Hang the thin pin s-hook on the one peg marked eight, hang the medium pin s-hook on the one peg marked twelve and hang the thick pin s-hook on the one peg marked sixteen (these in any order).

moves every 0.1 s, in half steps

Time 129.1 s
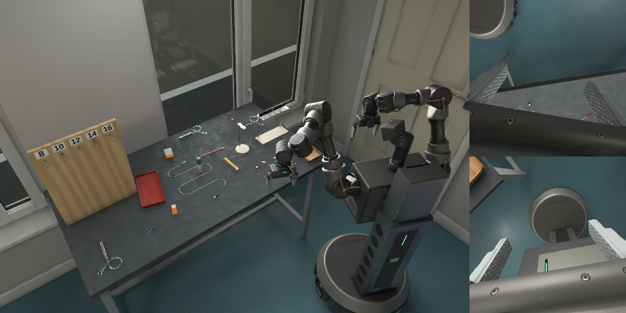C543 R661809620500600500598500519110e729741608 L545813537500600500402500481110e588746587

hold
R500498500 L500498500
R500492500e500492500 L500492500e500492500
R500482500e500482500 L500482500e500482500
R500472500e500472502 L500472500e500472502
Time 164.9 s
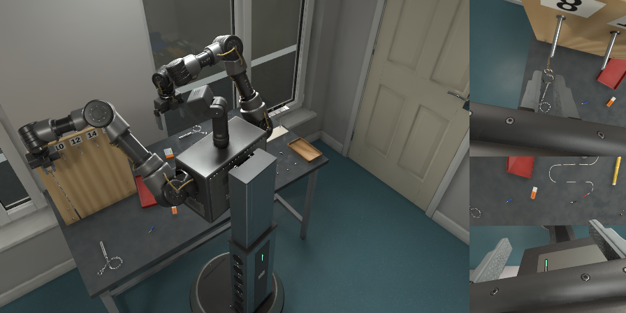C543 R426735561500600500568500574110e488667592 L302761517485597521582500558018e375687513

L498498504
hold
hold
hold
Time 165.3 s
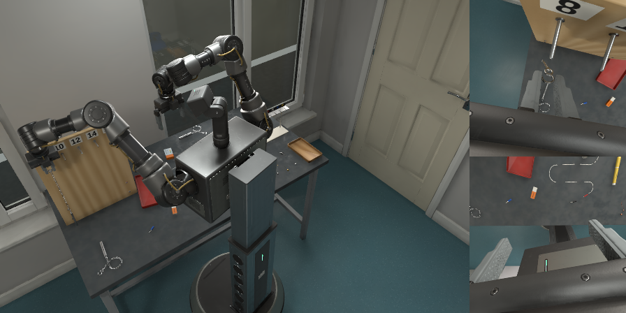C543 R426735561500600500568500574110e488667592 L302761517485597521582500558018e375688512

hold
hold
hold
hold
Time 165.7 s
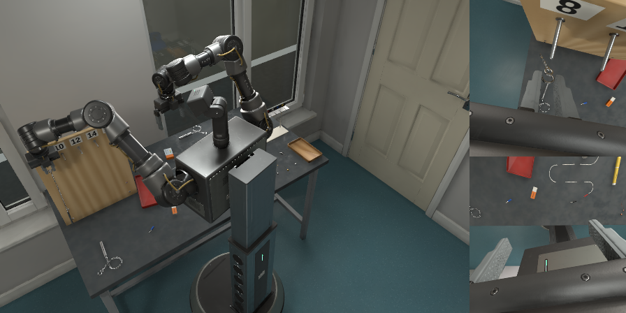C543 R426735561500600500568500574110e488667592 L302761517485597521582500558018e375688512

hold
hold
hold
hold
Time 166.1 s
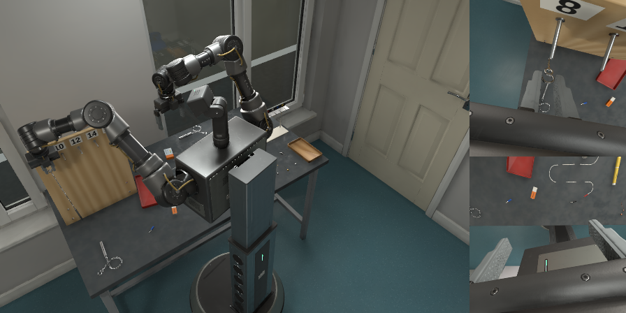C543 R426735561500600500568500574110e488667592 L302761517485597521582500558018e375688512

hold
hold
hold
hold
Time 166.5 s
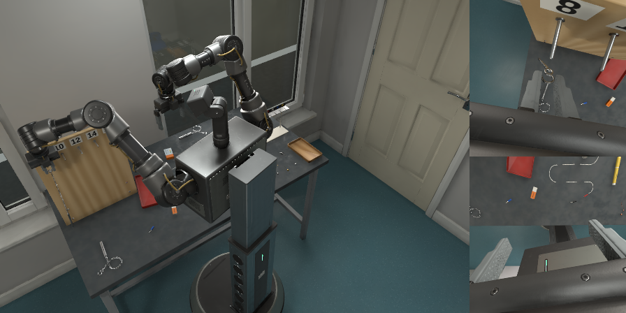C543 R426735561500600500568500574110e488667592 L302761517485597521582500558018e375687512

hold
hold
hold
hold
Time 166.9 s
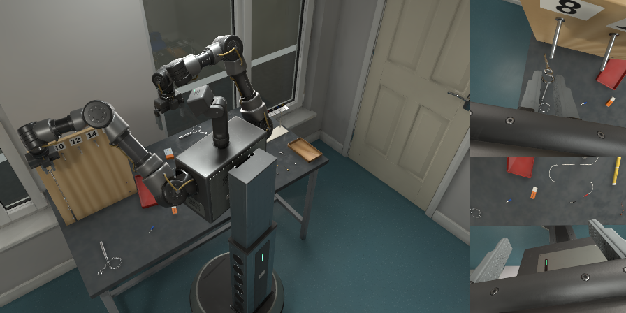C543 R426735561500600500568500574110e488667592 L302761517485597521582500558018e375687512

hold
hold
hold
hold
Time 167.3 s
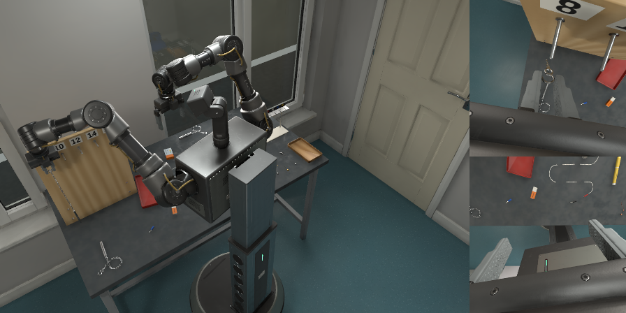C543 R426735561500600500568500574110e488667592 L302761517485597521582500558018e375687512

hold
hold
hold
hold
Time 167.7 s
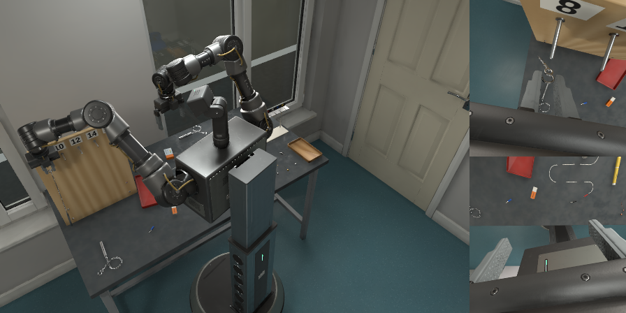C543 R426735561500600500568500574110e488667592 L302761517485597521582500558018e375687512

hold
hold
hold
hold
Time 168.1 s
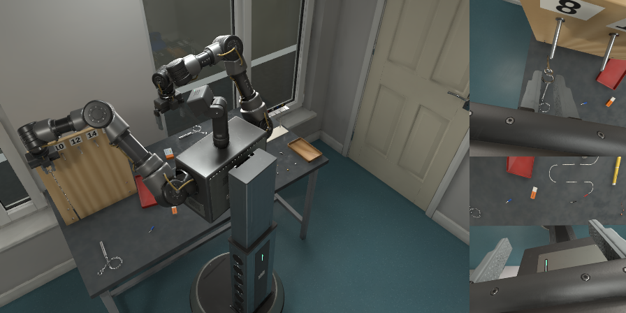C543 R426735561500600500568500574110e488667592 L302761517485597521582500558018e375687512

hold
hold
hold
hold
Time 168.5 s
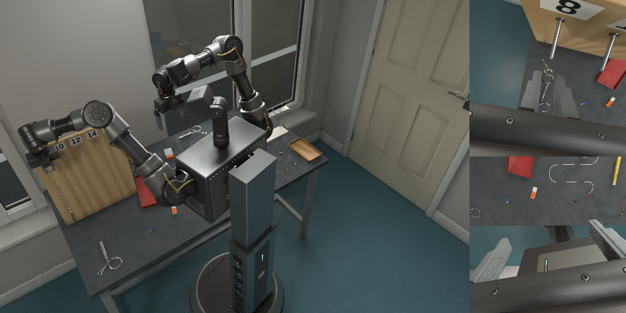C543 R426735561500600500568500574110e488667592 L302761517485597521582500558018e375687512

hold
hold
hold
hold
